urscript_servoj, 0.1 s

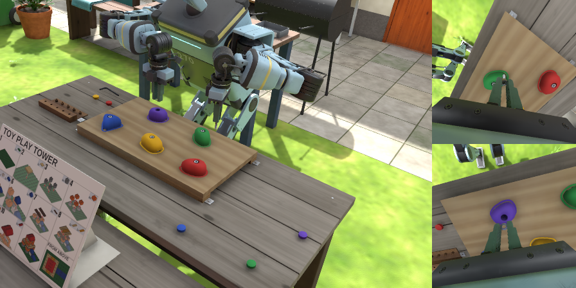R joints 129 -6 -86 83 96 -95 84, 435 119 930, 0 0 -100, -10 100 0, 15. L joints 122 78 -72 120 99 -105 -21, 409 389 955, 0 0 -100, 91 42 0, 11. Torso joints 335. Base. Camera 1432 1190 1684, -66 -52 -54, -66 75 9
servoj([2.2551, -0.1063, -1.4929, 1.4447, 1.6837, -1.6508, 1.4628]) # right
rq_move(221) # right
servoj([2.1358, 1.3566, -1.2652, 2.0986, 1.7297, -1.8365, -0.3699]) # left
rq_move(230) # left
set_torso([0.335])
set_base([0.000, 0.000, 0.0000])

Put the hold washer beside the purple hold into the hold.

servoj([2.2555, -0.1090, -1.4911, 1.4465, 1.6848, -1.6519, 1.4681]) # right
rq_move(226) # right
rq_move(236) # left
